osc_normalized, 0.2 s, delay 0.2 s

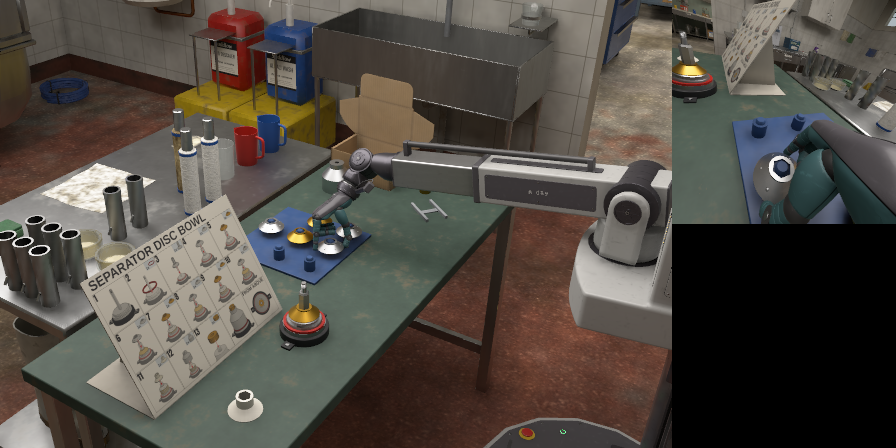R 753 29 31, -21 31 -93, 81 59 1, 40, tips 15 6 122, 15 87 122, 7 36 87, -9 31 78, -18 32 70. Base. Camera 96 1568 1077, 33 -80 -51, -92 -39 1

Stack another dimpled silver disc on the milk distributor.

[0.000, 0.000, 0.000, 0.000, 0.000, 0.000, 0.49, 0.000, 0.012, 0.000, 0.000, -0.008, 0.000, 0.000, -0.003, -0.018, 0.001, -0.005, -0.019, 0.003, -0.004, -0.014, 0.000, 0.000, 0.000]
